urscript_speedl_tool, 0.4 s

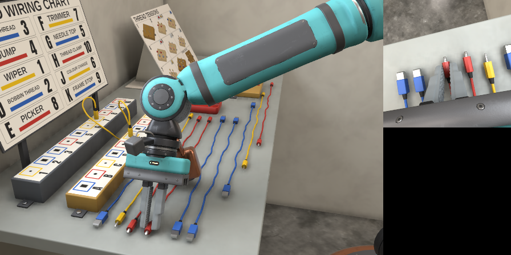R -73 438 556, -12 87 -48, -97 0 25, 11. Base. Camera 455, 0 41 91, 100 0 0

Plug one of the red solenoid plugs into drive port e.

speedl(in_tool([-0.016, 0.038, -0.137, 0.17, -0.57, -0.43]), a=5)
rq_move(255)
set_base([0.000, 0.000, 0.000])
